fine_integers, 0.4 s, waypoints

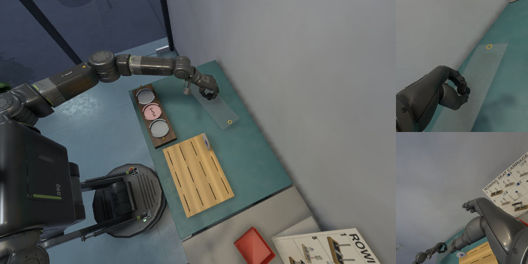R 462 -371 427, 41 90 -13, 91 -41 0, 96, tips 15 -12 123, 21 106 124, 4 106 125, -13 107 122, -28 104 102. L 706 208 79, 6 -2 -100, -93 36 -7, 16, tips 15 -33 123, 24 -65 125, 6 -63 125, -9 -40 59, -21 -40 53. Base. Camera 472 -249 840, 13 36 -92, 93 -37 -1
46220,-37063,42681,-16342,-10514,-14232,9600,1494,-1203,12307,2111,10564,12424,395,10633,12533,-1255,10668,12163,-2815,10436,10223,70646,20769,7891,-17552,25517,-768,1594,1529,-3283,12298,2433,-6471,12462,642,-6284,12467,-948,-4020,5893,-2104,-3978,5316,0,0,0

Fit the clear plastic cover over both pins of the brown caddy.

46173,-37021,42682,-16345,-10512,-14236,9600,1492,-1200,12307,2112,10562,12425,393,10631,12533,-1256,10666,12164,-2815,10434,10224,62403,22081,12793,-16760,26096,-793,20,1832,-5905,11294,2130,-4921,11972,570,-4949,11856,-1001,-4161,5688,-2086,-4027,5188,-11,-9,-1
